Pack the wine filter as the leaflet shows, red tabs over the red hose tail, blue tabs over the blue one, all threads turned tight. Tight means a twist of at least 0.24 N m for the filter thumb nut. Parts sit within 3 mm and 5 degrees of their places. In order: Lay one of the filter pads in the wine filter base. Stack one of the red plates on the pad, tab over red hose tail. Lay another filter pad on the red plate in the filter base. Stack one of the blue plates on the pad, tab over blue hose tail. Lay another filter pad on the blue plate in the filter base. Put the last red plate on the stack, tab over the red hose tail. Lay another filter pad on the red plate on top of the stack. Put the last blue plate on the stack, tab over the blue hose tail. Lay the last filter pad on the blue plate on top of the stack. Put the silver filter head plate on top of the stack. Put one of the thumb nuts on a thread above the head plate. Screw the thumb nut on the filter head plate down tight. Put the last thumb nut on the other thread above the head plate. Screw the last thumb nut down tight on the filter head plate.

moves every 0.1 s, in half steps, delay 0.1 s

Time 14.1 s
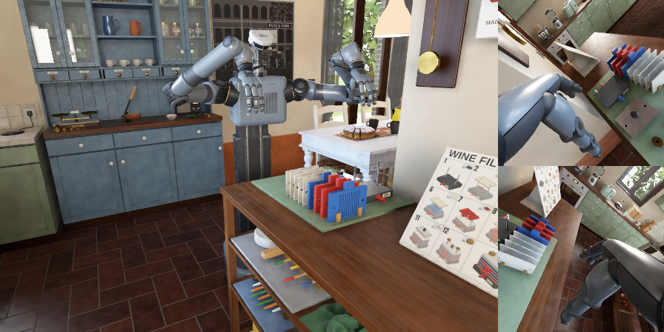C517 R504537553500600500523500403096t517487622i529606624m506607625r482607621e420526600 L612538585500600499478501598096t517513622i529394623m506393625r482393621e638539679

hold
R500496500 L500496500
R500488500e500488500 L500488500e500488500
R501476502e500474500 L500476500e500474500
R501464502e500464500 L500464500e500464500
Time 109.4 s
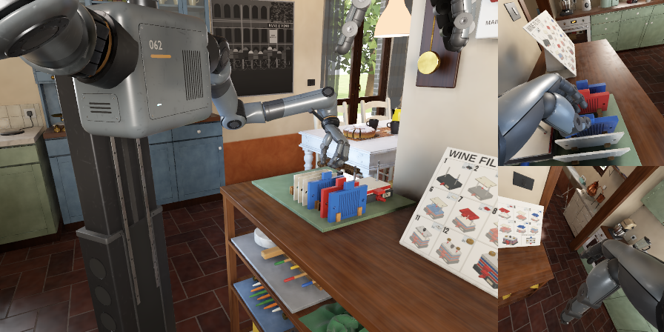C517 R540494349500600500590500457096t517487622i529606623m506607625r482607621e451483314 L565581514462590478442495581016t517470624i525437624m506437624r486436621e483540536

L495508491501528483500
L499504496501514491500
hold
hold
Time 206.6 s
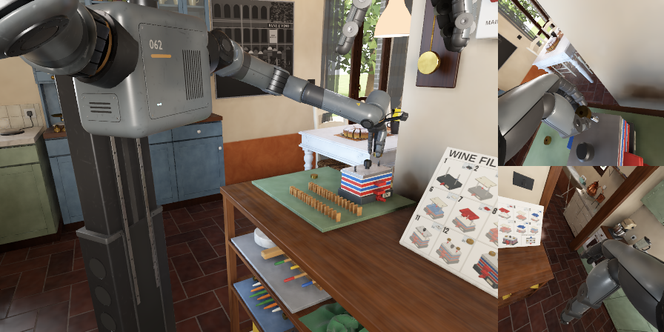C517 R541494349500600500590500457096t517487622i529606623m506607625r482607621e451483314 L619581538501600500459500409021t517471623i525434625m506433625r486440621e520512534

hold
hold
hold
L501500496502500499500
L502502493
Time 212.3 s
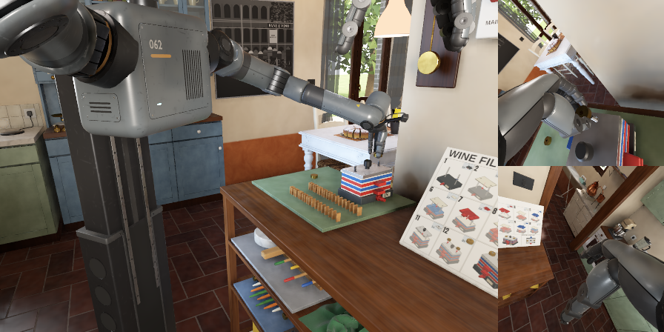C517 R540494349500600500590500457096t517487622i529606623m506607625r482607621e451483314 L619581538501600502459502409021t517471623i525434625m506433625r486440621e521512533

L504504492
L501508496
L499510498499500498500
L500510500
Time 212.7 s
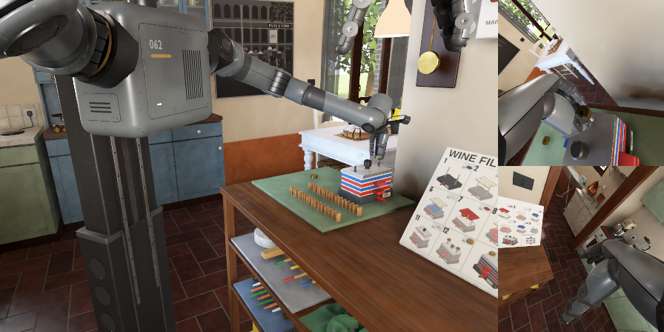C517 R541494349500600500590500457096t517487622i529606623m506607625r482607621e451483314 L620583536502600502459503409021t517471623i525434625m506433625r486440621e521514532

L500508500
L500508500
L500510500
L500510500
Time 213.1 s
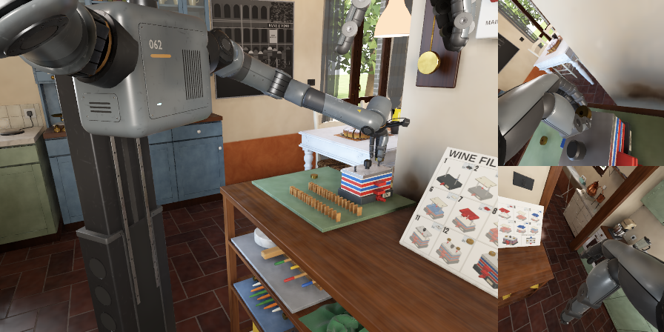C517 R540494349500600500590500457096t517487622i529606623m506607625r482607621e451483314 L620585536502600502459503409021t517471623i525434625m506433625r486440621e521515531

L500510500
L498510501
L498510501t504466486
L500510500
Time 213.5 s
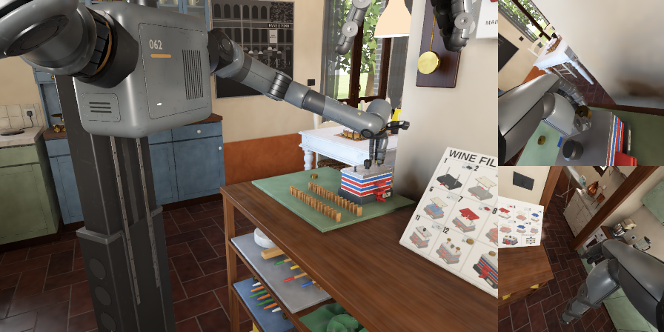C517 R540494349500600500590500457096t517487622i529606623m506607625r482607621e451483314 L620587536502600502459503409021t517471623i525434625m506433625r486440621e522516531

L499506498
L500498500
L500500500
hold
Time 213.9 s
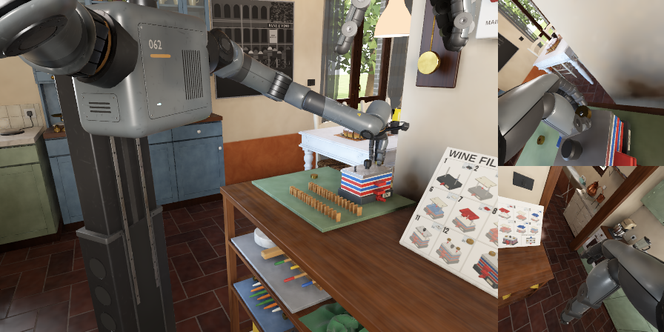C517 R540494349500600500590500457096t517487622i529606623m506607625r482607621e451483314 L620588536502600502459503409021t517471623i525434625m506433625r486440621e522517530

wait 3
Lt503474491i499517494m500511496
Lt501491498i500506499m500504499
Lt500501500i500499500m500499500r500499500
Lt500501500i500499500m500499500r500498500
Lt500501500i500498500m500498500r500497500
Lt500502500i500498500m500498500r500497500
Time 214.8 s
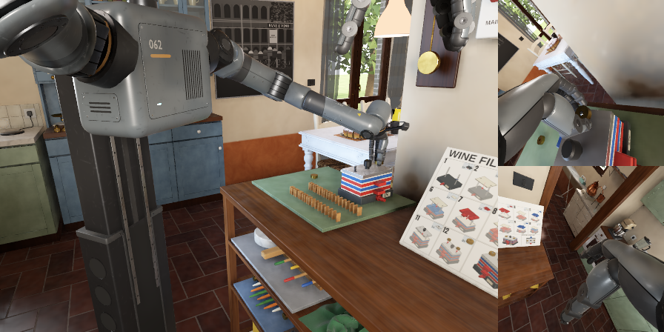C517 R540494349500600500590500457096t517487622i529606623m506607625r482607621e451483314 L620588536502600502459503409026t517474624i525432625m506431625r486438621e522517530

Lt500506500i500495500m500495500r499493500
Lm500496499r499492500
Lt500503500i500498500m500498500
Li500501500m500502500
Lt500499500m500502500
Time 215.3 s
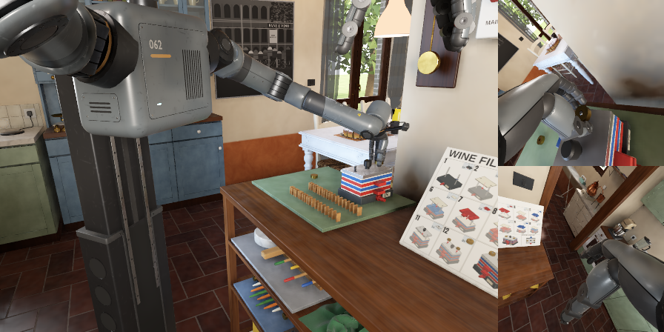C517 R540494349500600500590500457096t517487622i529606623m506607625r482607621e451483314 L620588536502600502459503409035t517479624i526427625m506426625r485430621e522517530

Lr500499500
L500498500
hold
L496498499
L482500495497500503500
L476500491495500506500
L518502478
